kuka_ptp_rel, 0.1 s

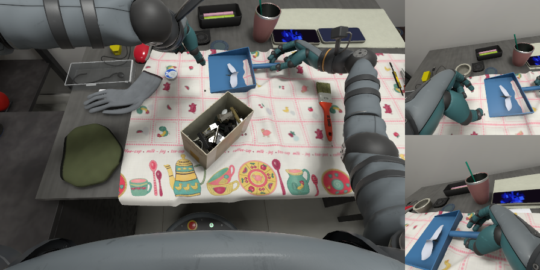R joints 43 27 0 45 76 -65 -8, 601 -239 42, 6 79 -61, 100 -7 0, 22, tips 15 28 125, 24 65 125, 5 66 125, -10 42 57, -22 41 51. L joints 102 29 -106 104 -126 59 -64, 529 -1 151, 13 -43 -89, -96 -29 0, 28, tips 15 -17 124, 15 -77 126, 6 -43 74, -10 -41 66, -21 -39 59. Torso joints 636. Camera 119 -2 506, 45 -1 -89, -2 -100 0

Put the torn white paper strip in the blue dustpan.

R: PTP_REL {A1 0.26, A2 1.22, A3 0.19, A4 1.63, A5 0.04, A6 -1.49, A7 1.67}
R: GRIP(47.9)
R: SET_thumb({thumb_x 0.0, thumb_y -3.3, thumb_z 0.0})
R: SET_index({index_x 0.0, index_y 3.2, index_z -0.3})
R: SET_middle({middle_x 0.1, middle_y 3.3, middle_z 0.0})
R: SET_ring({ring_x 0.1, ring_y -0.3, ring_z 2.8})
R: SET_little({little_x 0.4, little_y -0.1, little_z 1.3})
L: PTP_REL {A1 0.47, A2 1.57, A3 0.03, A4 1.45, A5 0.21, A6 0.13, A7 -0.35}
L: GRIP(27.7)
